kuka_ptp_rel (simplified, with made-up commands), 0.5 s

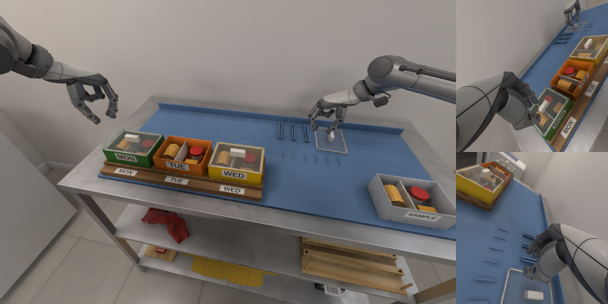R joints 74 72 -69 90 115 -55 -32, 701 -329 90, 0 2 -100, 52 86 2, 28, tips 15 29 134, 25 73 135, 7 73 135, -11 43 71. L joints 85 94 -70 122 99 -54 16, 585 326 214, 0 0 -100, -82 57 0, 21, tips 15 -32 135, 25 -69 136, 7 -69 136, -11 -44 71. Torso joints 633. Base. Head 0 42. Camera 139 0 488, 74 0 -67, 0 -100 0

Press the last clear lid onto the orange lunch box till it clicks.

R: PTP_REL {A1 -0.65, A2 -8.94, A3 5.77, A4 -25.18, A5 6.17, A6 -19.17, A7 -28.67}
R: GRIP(28.0)
L: PTP_REL {A1 0.02, A2 0.11, A3 0.03, A4 0.12, A5 0.01, A6 0.01, A7 0.04}
L: GRIP(20.7)
